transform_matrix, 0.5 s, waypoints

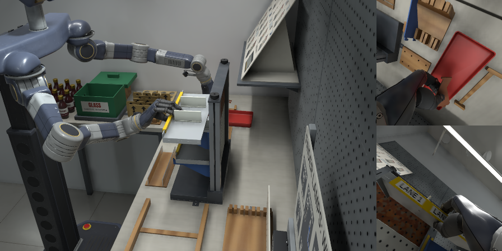R 577 -116 303, 98 1 -20, 19 7 98, 2, tips 16 37 124, 22 54 125, 5 54 125, -13 52 121, -27 58 108. L 639 463 85, 45 65 -61, 3 67 74, 0, tips 16 -42 124, 25 -53 125, 6 -53 125, -10 -43 56, -22 -41 51. Base. Camera 835 -1239 912, -17 85 -50, 98 18 -4
right matrix: -0.028 0.194 0.981 0.577 0.997 0.071 0.015 -0.116 -0.067 0.978 -0.195 0.303; gripper: 0.002; thumb: 0.016 0.037 0.124; index: 0.022 0.054 0.125; middle: 0.005 0.054 0.125; ring: -0.013 0.052 0.121; little: -0.027 0.058 0.108
left matrix: -0.890 0.034 0.454 0.639 0.359 0.667 0.653 0.463 -0.280 0.745 -0.606 0.085; gripper: 0.000; thumb: 0.016 -0.042 0.124; index: 0.025 -0.053 0.125; middle: 0.006 -0.053 0.125; ring: -0.010 -0.043 0.056; little: -0.022 -0.041 0.051
base: 0.000 0.000 0.000

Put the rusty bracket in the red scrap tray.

right matrix: -0.028 0.195 0.980 0.576 0.998 0.065 0.016 -0.116 -0.061 0.979 -0.196 0.304; gripper: 0.000; thumb: 0.019 0.082 0.096; index: 0.019 0.031 0.112; middle: 0.005 0.044 0.120; ring: -0.011 0.047 0.118; little: -0.026 0.056 0.108
left matrix: -0.875 0.032 0.483 0.645 0.369 0.690 0.623 0.466 -0.313 0.723 -0.616 0.037; thumb: 0.022 -0.083 0.096; index: 0.018 -0.031 0.112; middle: 0.004 -0.031 0.110; little: -0.021 -0.041 0.052
base: 0.001 0.000 -0.001
